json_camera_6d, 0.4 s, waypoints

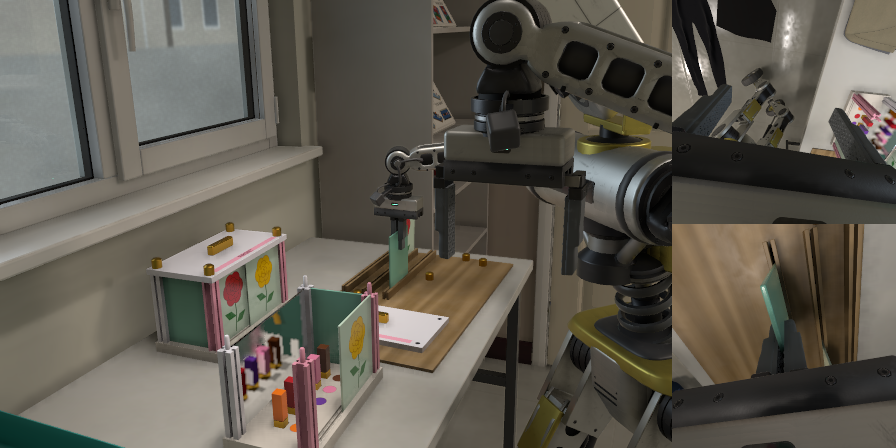R 154 49 1630, 3 96 28, -88 -11 46, 3. L 166 28 650, 5 96 28, -86 -10 50, 110. Base. Camera 626, -4 -96 -28
{"right": {"position": [0.154, 0.049, 1.630], "rotation": [-0.469, 0.262, -0.844, -0.883, -0.106, 0.458], "gripper": 0.003}, "left": {"position": [0.166, 0.028, 0.650], "rotation": [-0.506, 0.260, -0.823, -0.862, -0.102, 0.497], "gripper": 0.110}, "base": [0.000, 0.000, 0.000]}

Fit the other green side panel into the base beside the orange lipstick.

{"right": {"position": [0.153, 0.035, 1.624], "rotation": [-0.469, 0.269, -0.841, -0.883, -0.111, 0.456], "gripper": 0.001}, "left": {"position": [0.166, 0.027, 0.651], "rotation": [-0.509, 0.257, -0.822, -0.860, -0.106, 0.500], "gripper": 0.110}, "base": [0.000, 0.000, 0.000]}
